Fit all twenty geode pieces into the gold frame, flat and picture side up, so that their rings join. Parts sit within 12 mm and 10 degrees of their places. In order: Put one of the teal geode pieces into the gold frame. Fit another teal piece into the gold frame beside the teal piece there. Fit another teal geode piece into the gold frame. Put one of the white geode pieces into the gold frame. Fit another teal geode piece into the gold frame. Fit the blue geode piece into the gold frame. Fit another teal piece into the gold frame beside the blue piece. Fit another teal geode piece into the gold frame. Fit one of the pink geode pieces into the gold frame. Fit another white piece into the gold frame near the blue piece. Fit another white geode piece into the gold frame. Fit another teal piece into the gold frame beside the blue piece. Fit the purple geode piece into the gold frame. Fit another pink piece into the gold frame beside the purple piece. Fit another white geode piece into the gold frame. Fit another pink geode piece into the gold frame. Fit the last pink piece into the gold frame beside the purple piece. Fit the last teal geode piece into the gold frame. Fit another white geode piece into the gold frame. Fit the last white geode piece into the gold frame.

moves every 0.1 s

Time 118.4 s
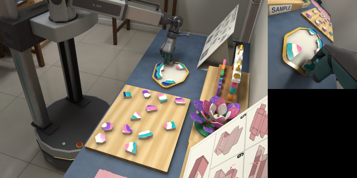C538 R553711586501600507455507411010t515524622i515566623m507532571r492528565l483531557e537654607

Rt500504499i500496499r500500499
R500501499t500499500i500501500m500500501r500500501
Rm500500501r499500500
Rt500499500i500501500r500500499
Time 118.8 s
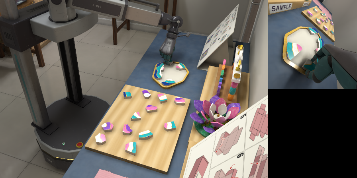C538 R552712586502599510455510411013t515523622i515568623m507532571r492528566l483531557e536654606

R500500499t500499500r500500499
Rt500497500i500503500
Rt500495500i500507500m500501503r500500503l500500503
Ri500507500m500500507r500501505l499500505
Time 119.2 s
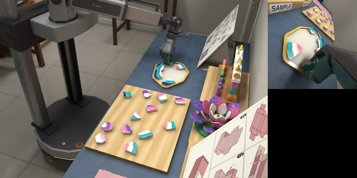C538 R552712586502599510455510411019t515519622i515573623m507532573r492528567l483531558e536654606

Rt500498500m500502510r500501505l499501510
Ri500502500m500501506l499501506
Rm500501503r500501503
R500497499m500501503r499501503l500501502
